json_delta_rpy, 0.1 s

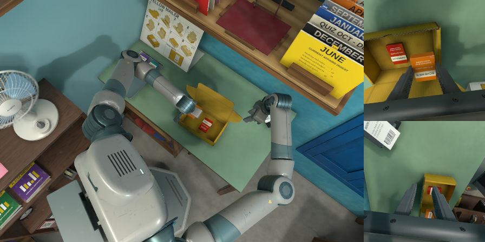R 681 64 254, -11 24 -97, -91 -41 0, 40. L 495 275 122, 31 14 -94, -41 91 1, 54. Base. Camera 166 -136 1369, 18 30 -94, 86 -52 0

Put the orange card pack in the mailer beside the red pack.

{"left": {"position": {"x": -0.6, "y": -0.8, "z": -0.5}, "grip": 0.34}}
